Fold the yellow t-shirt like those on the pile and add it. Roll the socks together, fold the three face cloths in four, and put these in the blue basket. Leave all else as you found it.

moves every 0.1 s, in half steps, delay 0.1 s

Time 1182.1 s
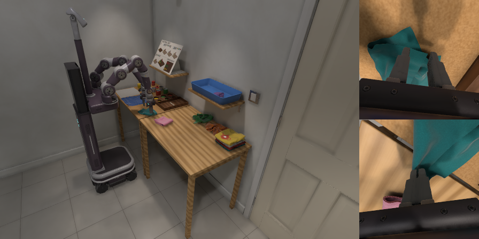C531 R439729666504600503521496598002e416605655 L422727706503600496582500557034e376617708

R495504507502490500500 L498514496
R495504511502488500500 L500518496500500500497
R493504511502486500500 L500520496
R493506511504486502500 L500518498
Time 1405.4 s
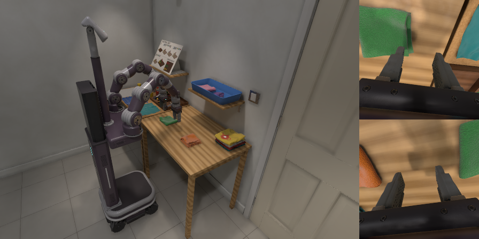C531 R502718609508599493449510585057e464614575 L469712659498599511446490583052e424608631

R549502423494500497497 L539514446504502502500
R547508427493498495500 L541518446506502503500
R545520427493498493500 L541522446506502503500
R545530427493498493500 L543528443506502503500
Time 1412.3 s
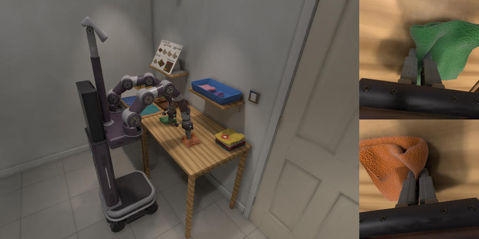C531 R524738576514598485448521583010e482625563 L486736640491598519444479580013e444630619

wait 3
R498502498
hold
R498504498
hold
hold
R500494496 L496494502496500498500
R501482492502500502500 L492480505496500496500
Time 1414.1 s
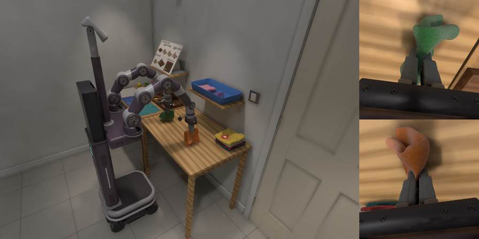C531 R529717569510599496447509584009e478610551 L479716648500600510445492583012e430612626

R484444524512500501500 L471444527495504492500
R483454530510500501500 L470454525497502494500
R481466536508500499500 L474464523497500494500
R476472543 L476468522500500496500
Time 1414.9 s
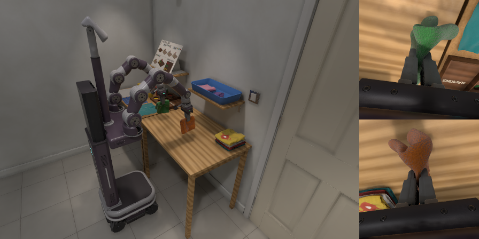C531 R520700585512599505447502585009e466601552 L467698659510599506447500585012e414599628

R466492558 L485490512
R476496539504500500500 L491496507
R488498519 L496498502
hold
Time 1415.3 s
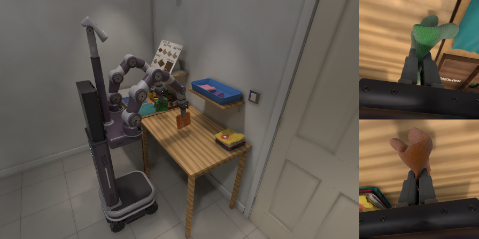C531 R513698597513599507447501585009e463600557 L464696662512599506447501585012e411598629

hold
L498498498500502498500
hold
hold
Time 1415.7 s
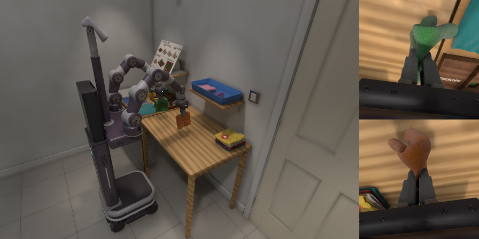C531 R513698598513599508447500585009e462600557 L464696662512599506447501585012e411598629

hold
hold
L500498496
hold
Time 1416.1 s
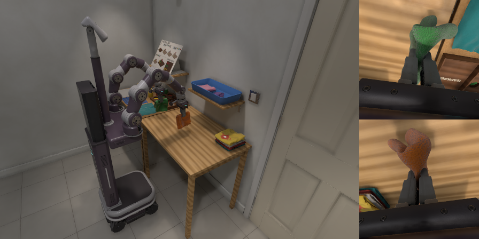C531 R513698598513599508447501585009e462600557 L464696662512599506447501585012e410598629

L500498496
hold
hold
hold
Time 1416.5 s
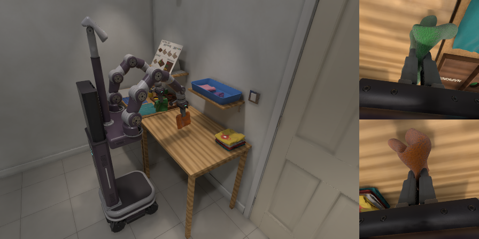C531 R513698598513599508447501585009e462600557 L464696662512599506447501585012e411598628

hold
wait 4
R498494498 L500496498
R498488498e502490500 L500488498e502490500
R498482498e502482502 L498480498e502482502
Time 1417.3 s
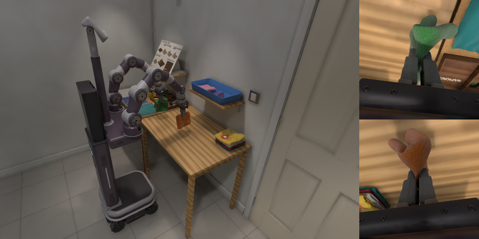C531 R513698598513599508447501585009e462600557 L464696662512599506447501585012e411598628

R498474500e502476502 L498474500e502474502
R498468500e502470500 L498468500e502470502
R498460500e502462500 L500460498e502462500
R498454498e502456500 L498454498e500458500
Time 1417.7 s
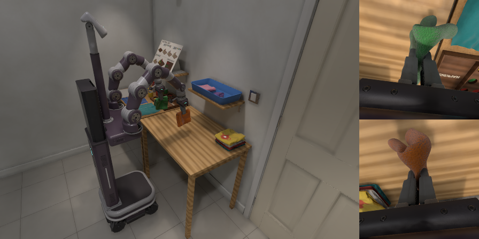C531 R513692598513599508447501585009e462595557 L464689662512599506447501585012e411592629

R498448498e500454498 L498448498e498454498
R498446498502500502500e498454498 L498446498e498454498
R498450498e500456498 L500450498e500456498
R500452498e500456500 L500452498e500456500
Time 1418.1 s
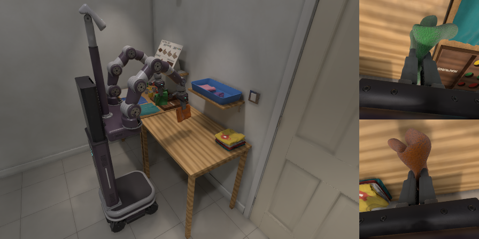C531 R513681598513599508447500585009e462585557 L464678662512599506447501585012e410582628

R500456500e500458502 L498456498e502458500
R498456500e500458502 L498456498e502458500
R498456498e500458500 L498456498e502458500
R498454498e500458500 L498454498e502458500
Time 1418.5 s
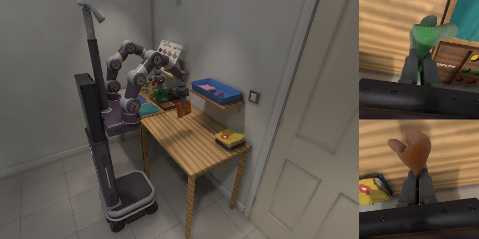C531 R513671598513599508447500585009e462575557 L464669662512599506447501585012e410573628

R498458498e500458502 L498458498e502460502
R498458498e500458502 L500458498e502460500
R498458500e500460502 L500458498e502458500
R498454500e500458500 L498454498e500458500
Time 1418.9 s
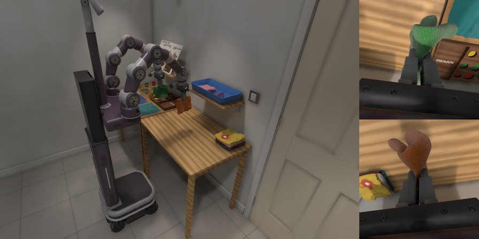C531 R513662598513599508447500585009e462566557 L464660662512599506447501585012e410563628

R498456498e500458500 L498456498e500458500
R498456498e500458500 L498456498e502458500
R498456498e500458502 L500456498e502458502
R498454498e500458502 L500454498e502458500
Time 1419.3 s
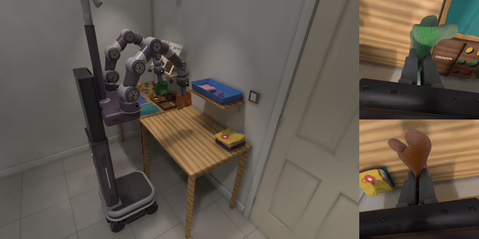C531 R513652598513599508447500585009e462557557 L464650662512599506447501585012e410554628

R498458498e502460502 L498458498e502460500
R498456500e500460502 L498456498e500458500
R498458500e502460502 L498458498e502460502
R498456498e502458502 L498458498e502458502
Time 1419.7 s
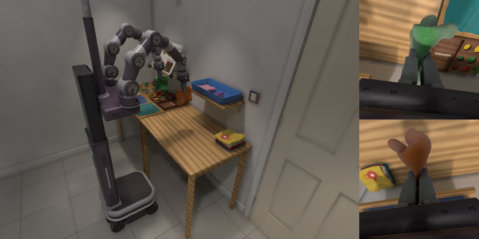C531 R513643598513599508447500585009e462547557 L464641662512599506447501585012e410545628

R498454498e500456500 L498454498e500456500
R498454498e500456500 L500452498e500456500
R498456498e500458502 L498456498e502458500
R498456498e500460502 L498456498e502458500
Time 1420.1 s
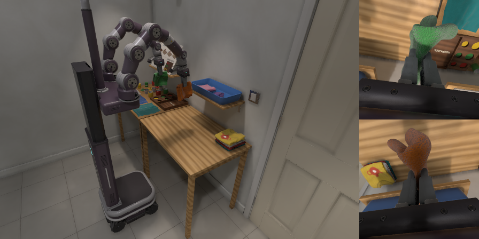C531 R513634598513599508447500585009e462538557 L464631662512599506447501585012e410535628

R498456498e500460500 L498456498e502458500
R498456498e500460502 L498458498e502460500
R498456500e502460502 L500458498e502460500
R498458500e502460502 L500456498e502460500
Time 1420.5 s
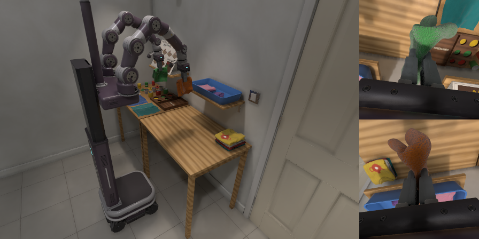C531 R513625598513599508447500585009e462528557 L464622662512599506447501585012e410526628

R498458498e502460502 L498456498e502458500
R498462498e502460502 L498460498e502460502
R498464498e504462504 L498466498e504462504
R498472498e504468504 L498472498e504468504
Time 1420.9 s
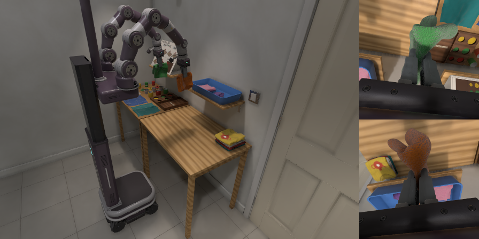C531 R513616598513599508447500585009e462520557 L464614662512599506447501585012e410517628

R498480498e502480502 L498480498e502478502
R498488498e500490500 L500486498e500490500
hold
hold
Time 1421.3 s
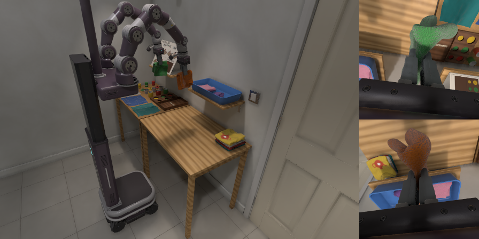C531 R513613598513599508447500585009e462515557 L464610662512599506447501585012e411512629

R498496498
hold
B500496500
B499485501
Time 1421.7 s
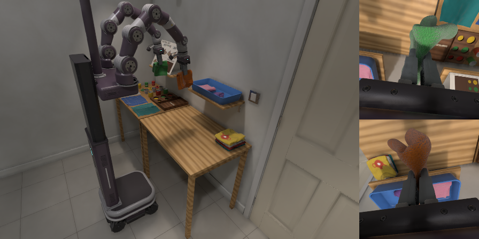C531 R513613598513599508447500585009e462514557 L464610662512599506447501585012e411512628

B499471502
B499462502
L506494481502500500500 B498462502
L503496490 B499472501
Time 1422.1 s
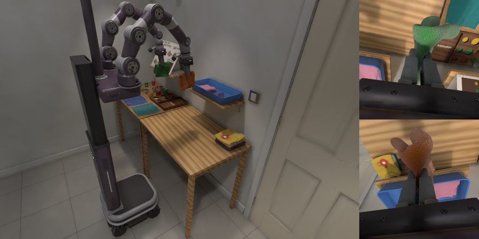C531 R519613588513599508447500585009e468514548 L470610651512599506447501585012e416512619

B501487500
B507497500
B518498500
B530495501
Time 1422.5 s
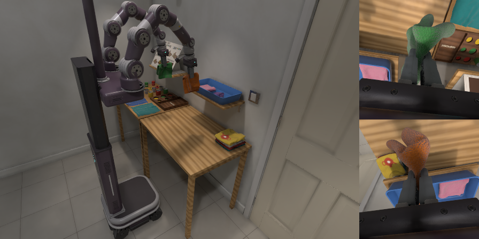C531 R523612583513599509446500584009e473515543 L474610647513599507447501585012e420512614

B540492501
B547489500
B551488500
B553488500
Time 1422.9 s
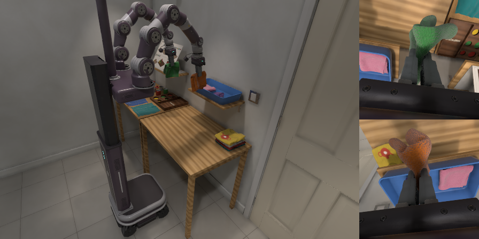C531 R541613590513599508446500584009e488515548 L492610654512599507447501585012e436512619

B552489500
B547491501
B539492501
B529494500
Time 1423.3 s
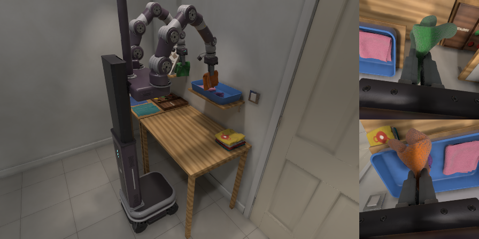C531 R562613599513599508446500584009e509514556 L513611663512599506446501584012e457512627

B518496500
hold
hold
hold
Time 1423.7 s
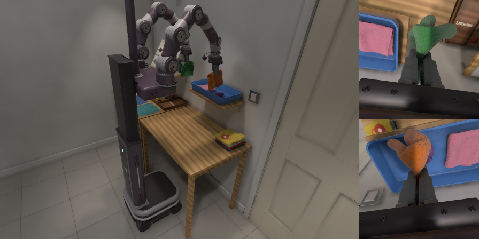C531 R569613600512599508446500584009e517514559 L519610664512599507446501584012e464511630

hold
hold
hold
hold
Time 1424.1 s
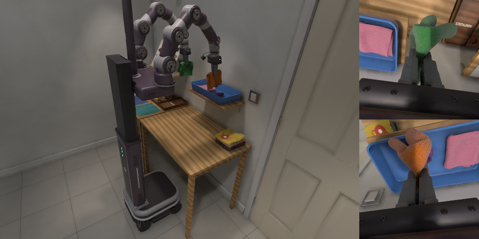C531 R568613601513599508446500584009e518514559 L518610664512599506446501584012e465512630

hold
hold
hold
hold
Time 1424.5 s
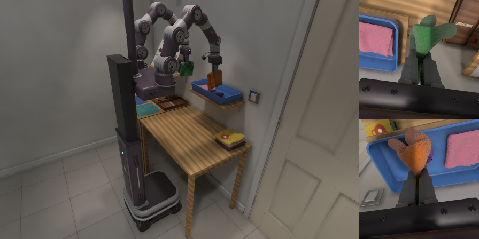C531 R568613600513599508446500584009e517514559 L518610664512599507446501584012e465512630

hold
hold
hold
hold
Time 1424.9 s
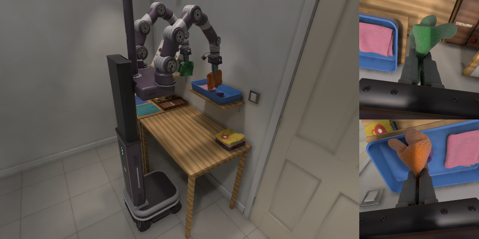C531 R568613601513599508446500584009e518514559 L519610664512599507446501584012e465512630

hold
hold
hold
R508500495
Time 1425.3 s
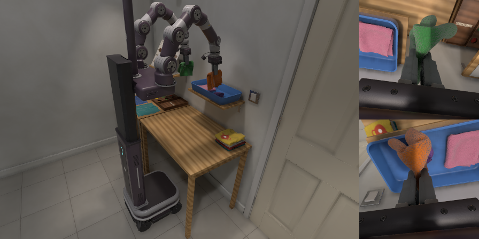C531 R568613601513599508446500584009e518514559 L518610664512599507446501584012e465512630

R519500488
R534500482502500498500
R546500477
R548502477502500498500
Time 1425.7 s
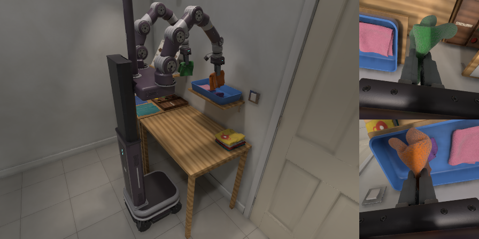C531 R573613598513599509446500584009e520515559 L518610664512599507446501584012e465512630

R547506483502500498500
R549512487
R547520489502500498500
R540530494
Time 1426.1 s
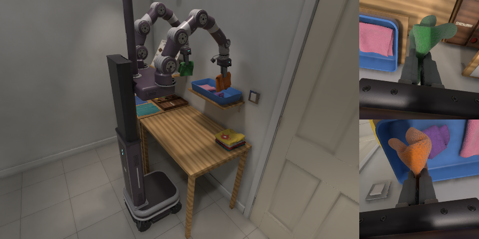C531 R585615595514599509446500584009e527519558 L518610664512599507446501584012e465512630

R528538499
R509544507498500498500
R491548513496502498500
R482546520494502499500
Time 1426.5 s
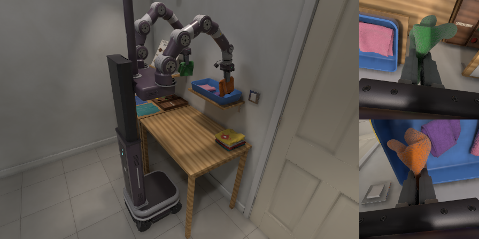C531 R590625595515599508446501584009e533526560 L519610664512599507446501584012e465512630

R479542526494500501500
R479538528496500500500
R479536530496500500500
R477536532496500500500
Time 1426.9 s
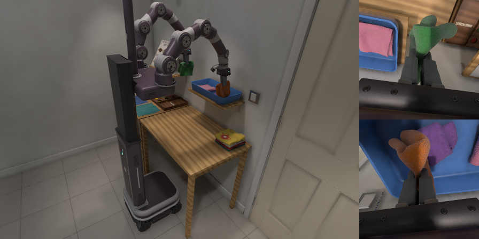C531 R586634601515599503447505585009e534532567 L518610664512599507446501584012e465512630

R475536531494500501500
R475534533494502501500
R475532533496502498500
R475530533496500498500
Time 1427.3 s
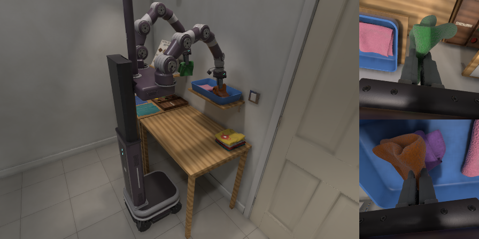C531 R581642609514599498448509585009e533539574 L518610664512599507446501584012e465512630

R475528533496500500500
R480520526496500500500
R487512515
R493504507
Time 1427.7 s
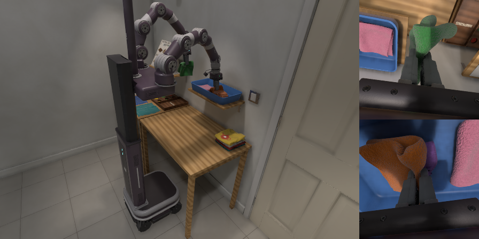C531 R577648615514599495447512584009e532545580 L518610664512599507446501584012e465512630

R496500500500500500500
hold
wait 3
R498500500500500500510
R496502502500500502517
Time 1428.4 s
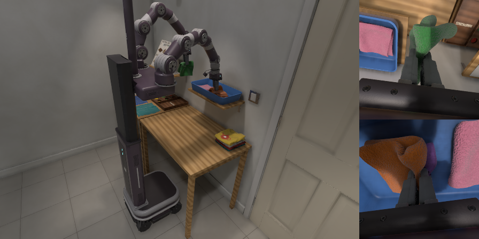C531 R576648616514599495447512584009e531546581 L518610664512599507446501584012e465512630

R495502507502500502500
R493502509504500502527
R493500509504500502500
R493498507504500502519
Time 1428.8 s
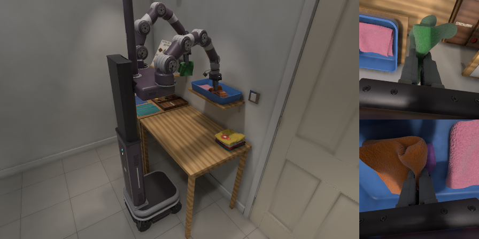C531 R576649617512599496447510584022e532547581 L518610664512599507446501584012e465512630

R494496505504500504500
R494494503504500504500
R496488500504500502500
R496480500504500502500
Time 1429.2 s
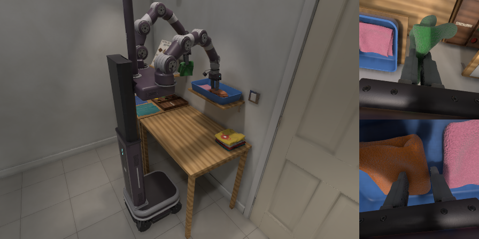C531 R575649619510599499447506585041e532546581 L518610664512599507446501584012e465512630

R494472501504498504500
R494466501504498504500
R494456499504500502500
R496450496506500499503
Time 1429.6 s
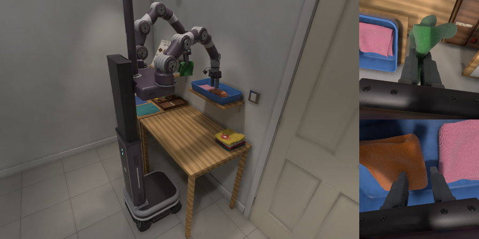C531 R574644620509600503446502584041e531542579 L518610664512599507446501584012e465512630

R499458486
R501468474500500500507
R506466455
R510458439500500500507
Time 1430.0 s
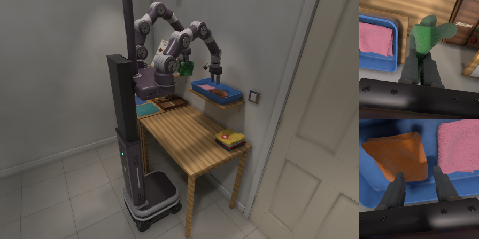C531 R574635617509599505446501584051e529535575 L518610664512599507446501584012e465512630

R511456431
R511458427498500500508
R513462426
R515466424498500500507
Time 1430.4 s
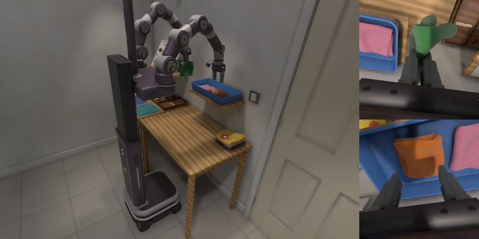C531 R576626603509599506446500584066e528526566 L518610664512599506446501584012e465512630

R516472422
R517476424
R514482440
R508490459
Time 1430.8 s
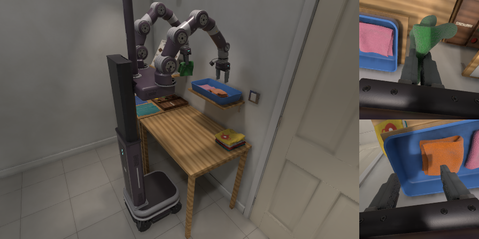C531 R580620587509599505446500584073e527520556 L518610664512599506446501584012e465512630

R502494480
R499498494500500500503
hold
hold
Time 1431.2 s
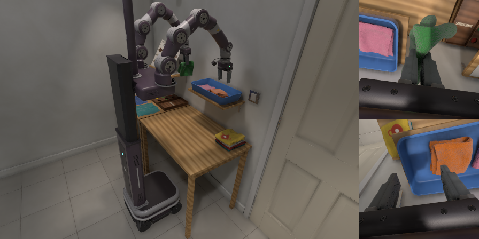C531 R581618582509599505446500584076e527518553 L519610664512599507446501584012e465512630

hold
hold
L508498497
L520498496
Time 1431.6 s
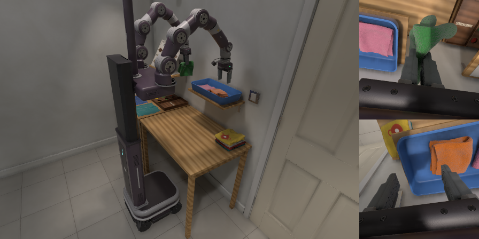C531 R581619582509599505446500584076e527519553 L519610664512599507446501584012e465512630

L535500492502500498500
L547500489
R498498498 L553498485502500496500
L551498485
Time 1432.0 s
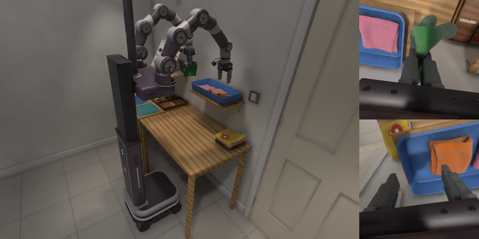C531 R581619582509599505446500584076e527519553 L527610663512599508446500584012e470514630

L549498485502500496500
L547500483
L546504481
L548510479
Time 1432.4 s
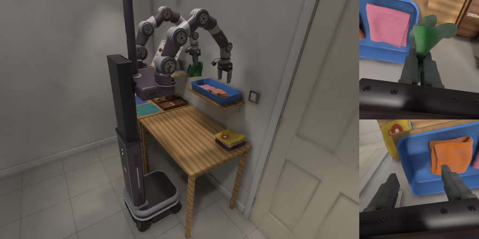C531 R581618582509599505446500584076e527518553 L539611659514599509446500584012e476518629

L546518479500502498500
L544526480
L538532478
L530534479
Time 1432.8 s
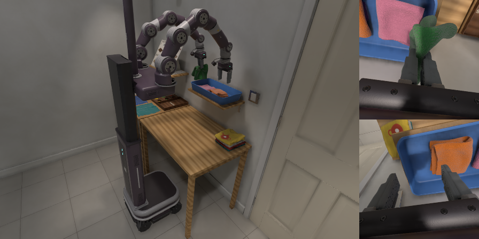C531 R581619582509599505446500584076e527518553 L549616655514599509446500584012e484524628

L520538482502500500500
L513544485502500502500
L510548483502500504500
L510548481502500504500
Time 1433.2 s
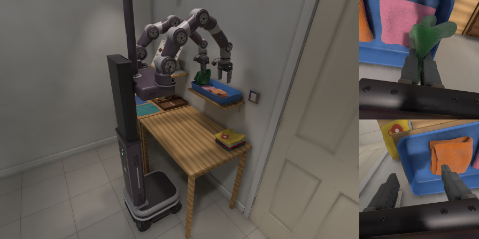C531 R581618582509599505446500584076e527518553 L554625651512599510446498584012e490530627

L512544477504500504500
L513542473504500504500
L515538470502498504500
L517538470
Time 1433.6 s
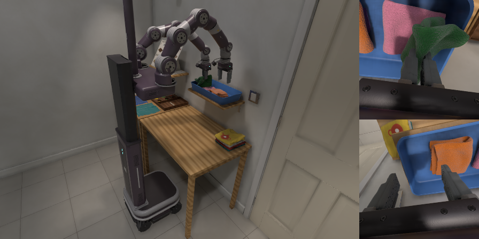C531 R581619582509599505446500584076e527518553 L558635646508599513446494584012e496538625

L517536468502500502500
L515536468504500504500
L517534466503500506500
L519530466502500504500
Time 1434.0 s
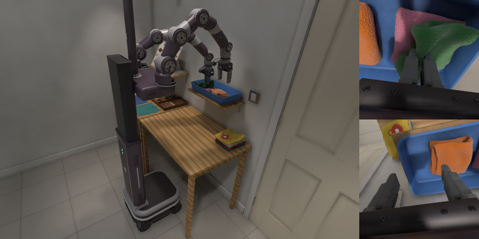C531 R581619582509599505446500584076e527518553 L562644639505599515445490583012e502547621

L515522472502500502500
L508514481502500502500
L501504492500500502500
hold
